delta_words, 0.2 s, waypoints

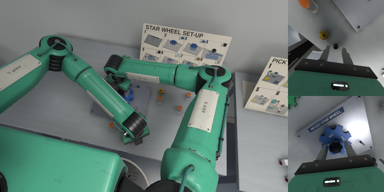R -110 752 430, 1 100 1, 86 0 -51, 57. L -32 784 198, 0 100 1, 92 0 39, 42. Base. Camera 825, 1 88 47, 100 -1 0

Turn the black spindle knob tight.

R right 0 ccw 30 L right 0 cw 1 B500500500
